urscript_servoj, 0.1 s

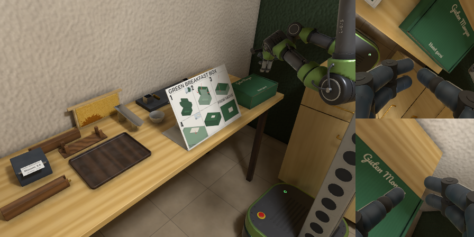R joints 0 -12 111 24 -82 25, 525 -174 241, 79 2 -61, 50 -59 63, 23, tips 0 -21 145, 12 20 146, -12 20 146. L joints -22 -24 127 36 -48 141, 385 18 285, 25 -31 -92, 58 -71 40, 4, tips 0 11 145, 12 -10 146, -12 -10 147. Torso joints 838. Base. Camera -236 1117 794, 63 -54 -56, -65 -76 0
servoj([0.0015, -0.2114, 1.9389, 0.4152, -1.4250, 0.4349]) # right
rq_move(208) # right
set_thumb([0.000, -0.021, 0.145]) # right
set_index([0.012, 0.020, 0.146]) # right
set_middle([-0.012, 0.020, 0.146]) # right
servoj([-0.3796, -0.4243, 2.2164, 0.6239, -0.8374, 2.4582]) # left
rq_move(247) # left
set_thumb([0.000, 0.011, 0.145]) # left
set_index([0.012, -0.010, 0.146]) # left
set_middle([-0.012, -0.010, 0.147]) # left
set_torso([0.838])
set_base([0.000, 0.000, 0.0000])

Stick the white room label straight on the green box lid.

servoj([-0.0118, -0.1876, 1.9574, 0.3764, -1.4820, 0.2391]) # right
rq_move(207) # right
